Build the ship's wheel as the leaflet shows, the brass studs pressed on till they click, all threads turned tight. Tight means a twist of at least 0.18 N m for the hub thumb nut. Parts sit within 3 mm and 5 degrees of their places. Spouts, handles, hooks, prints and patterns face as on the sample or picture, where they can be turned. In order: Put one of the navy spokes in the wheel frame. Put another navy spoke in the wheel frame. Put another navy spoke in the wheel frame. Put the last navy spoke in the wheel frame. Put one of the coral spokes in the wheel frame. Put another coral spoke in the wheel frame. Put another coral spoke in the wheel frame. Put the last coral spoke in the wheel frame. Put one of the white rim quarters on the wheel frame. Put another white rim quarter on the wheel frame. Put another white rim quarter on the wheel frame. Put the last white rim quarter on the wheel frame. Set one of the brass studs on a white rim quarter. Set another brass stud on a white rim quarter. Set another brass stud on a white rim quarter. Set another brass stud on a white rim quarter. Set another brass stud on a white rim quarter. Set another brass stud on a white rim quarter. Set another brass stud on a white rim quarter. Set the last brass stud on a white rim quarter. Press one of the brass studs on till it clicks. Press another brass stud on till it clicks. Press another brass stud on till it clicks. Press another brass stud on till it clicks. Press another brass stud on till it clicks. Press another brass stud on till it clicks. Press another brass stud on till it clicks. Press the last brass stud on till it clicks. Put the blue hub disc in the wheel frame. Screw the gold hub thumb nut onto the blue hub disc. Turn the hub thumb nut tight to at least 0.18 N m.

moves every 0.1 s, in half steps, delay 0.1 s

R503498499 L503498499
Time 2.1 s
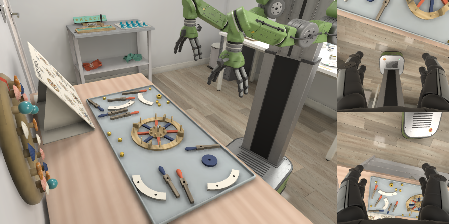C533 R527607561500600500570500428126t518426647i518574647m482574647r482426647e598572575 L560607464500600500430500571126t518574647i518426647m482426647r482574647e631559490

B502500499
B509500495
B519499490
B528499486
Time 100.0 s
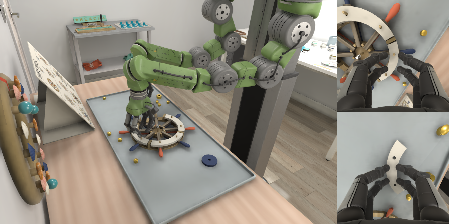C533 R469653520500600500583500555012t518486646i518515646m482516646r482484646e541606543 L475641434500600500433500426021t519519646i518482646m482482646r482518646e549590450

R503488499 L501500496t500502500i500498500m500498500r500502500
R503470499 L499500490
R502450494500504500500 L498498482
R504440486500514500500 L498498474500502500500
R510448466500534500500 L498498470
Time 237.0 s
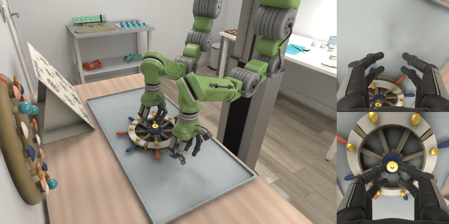C533 R485644453500600500428500431026t518479647i518521646m482520647r482480647e521606516 L516641402500600500429500430040t519528647i518472647m482472646r482528646e571596453

R494498487499380502500
R498498484499380502500
R503498485500380500500
R505498484500380500500
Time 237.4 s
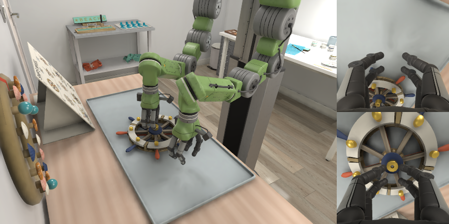C533 R484644449500600500506500400026t518479647i518521646m482520647r482480647e520603513 L516641402500600500429500430040t519528647i518472647m482472646r482528646e571596453

R509498487500380500500
R512500489500380500500
R514498493499380502500
R516500494499382502500
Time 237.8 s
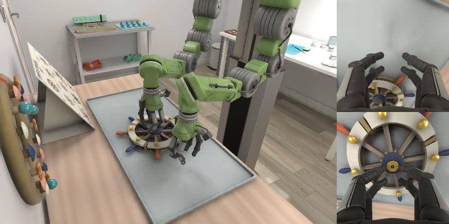C533 R486644446500600500580500440026t518479647i518521646m482520647r482480647e521600512 L516641402500600500429500430040t519528647i518472647m482472646r482528646e571596453

R518498498500382500500
R518498502500380500500
R519498508500380500500
R518500509502380501500
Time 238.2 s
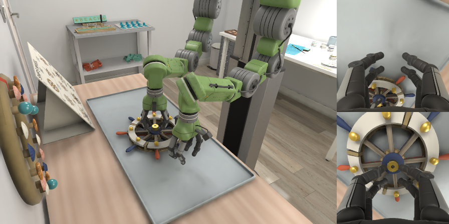C533 R489644445500600500598500522026t518479647i518521646m482520647r482480647e523598513 L516641402500600500429500430040t519528647i518472647m482472646r482528646e571596453

R517500511500380500500
R513500516500380500500
R508498520500380500500
R506498520500380500500
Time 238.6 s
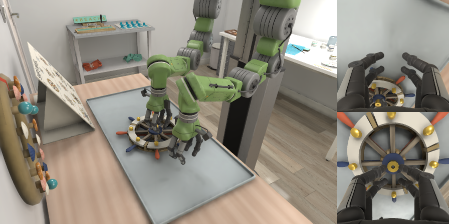C533 R492644447500600500546500589026t518479647i518521646m482520647r482480647e525596516 L516641402500600500429500430040t519528647i518472647m482472646r482528646e571596453

R503498521500380500500
R498500521500380500500
R494500520500380500500
R491500518500380500500
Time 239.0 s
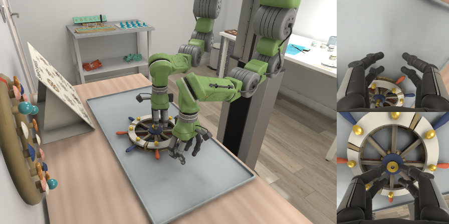C533 R492644451500600500462500593026t518479647i518521646m482520647r482480647e526594520 L516641402500600500429500430040t519528647i518472647m482472646r482528646e571596453

R488498514501380503500
R487498513502384501500
R487498508500402500500
R488500507500426500500
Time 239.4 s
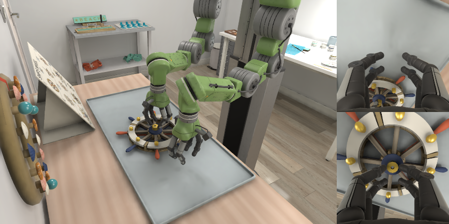C533 R490644454499600500406499534026t518479647i518521646m482520647r482480647e526590522 L516641402500600500429500430040t519528647i518472647m482472646r482528646e571596453

R495500504500458500500
R499498504500484500500
R501498503
hold
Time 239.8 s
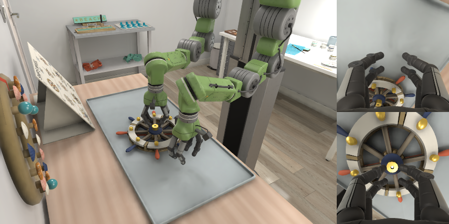C533 R489644454500600500400500508026t518479647i518521646m482520647r482480647e525589522 L516641402500600500429500430040t519528647i518472647m482472646r482528646e571596453

Rt500504500i500498500m500497500r500503500
Rt500506500i500496500m500495500r500505500
Rt500501499i500496500m500495500r500505500
Rt500500499i500496500m500495500r500505500
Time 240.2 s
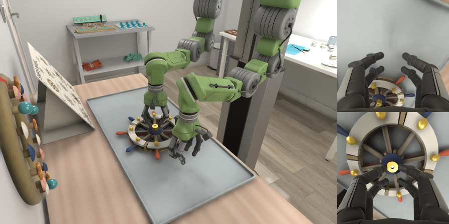C533 R489644454500600500400500508022t518481647i518519647m482516647r482483647e525589522 L516641402500600500429500430040t519528647i518472647m482472646r482528646e571596453

Ri500501500m500495500r500505500
Ri500501500m500495500r500505500
Rm500495500r500506500
Rm500495500r500506500
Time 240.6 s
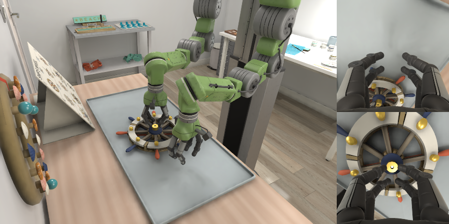C533 R488645454500600500400500508023t518480647i518519647m482511647r482489647e525589522 L516641402500600500429500430040t519528647i518472647m482472646r482528646e571596453

Rm500495500r500506500
Ri500499500r500503500
Rt500507498i500491497m500492496r500508496
Ri500490497m500492496r500508496
Rt500507498r500508496
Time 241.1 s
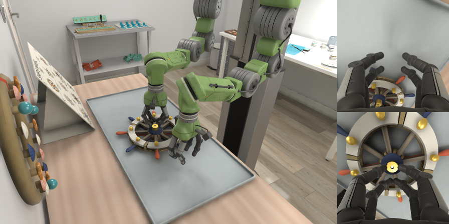C533 R489645454500600500400500508019t518481646i518516646m482506646r482494646e525589522 L516641402500600500429500430040t519528647i518472647m482472646r482528646e571596453

hold
Rt500504499i500493498m500491496r500509496
R502502504500504500500t500504499i500492497m500490495r500510495
R505500503500526500500t500505499i500491497m500489495r500511495
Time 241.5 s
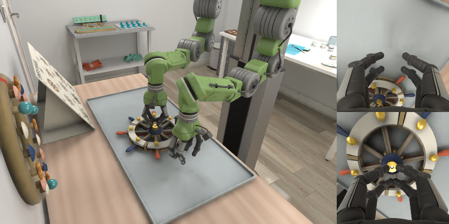C533 R488644454500600500400500509012t518486645i518514645m482506646r482494646e525589522 L516641402500600500429500430040t519528647i518472647m482472646r482528646e571596453

R509500501500554500500t500505498i500489496m500488494r500513494
R513500499500586500500t500506497i500488495m500486493r500514493
R515500495500608500500t500507497i500487495m500485493r500515493
R515500491500618500500t500508497i500486494m500484492r500516492
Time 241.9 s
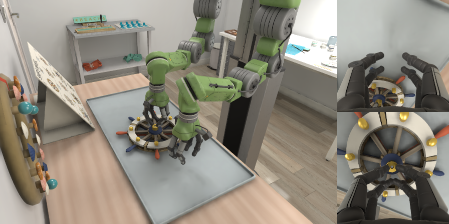C533 R491644453499600500421500561012t518486645i518513646m482506646r482495646e526592521 L516641402500600500429500430040t519528647i518472647m482472646r482528646e571596453

R512500489498620499500t501509496i500485493m500483491r500517491
R509500487498620499500t501510496i500483492m500482490r500518490
R505500484498620499500t501511495m500481489r500520489
R501500484500620500500t500512495i500481491m500479489r500521488
